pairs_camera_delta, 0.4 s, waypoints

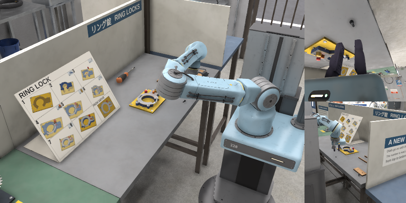R 163 -54 1457, -19 90 39, 66 41 -63, 22. Camera 1679, 0 -83 -55

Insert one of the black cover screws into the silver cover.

position x=+12 y=+22 z=+14 rotation rx=-1.7 ry=+0.8 rz=+2.6
